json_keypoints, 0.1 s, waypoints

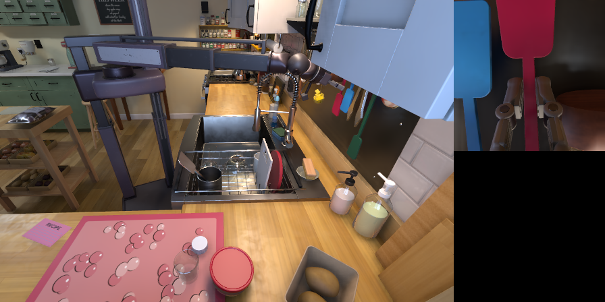R 754 770 1286, 37 83 -42, -91 40 -1, 11. Camera 1304 37 1517, -76 35 -55, 42 91 0
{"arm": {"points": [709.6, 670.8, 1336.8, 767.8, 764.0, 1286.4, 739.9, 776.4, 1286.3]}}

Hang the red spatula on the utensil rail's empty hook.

{"arm": {"points": [709.4, 670.1, 1336.0, 774.4, 761.1, 1286.9, 733.5, 779.1, 1286.7]}}
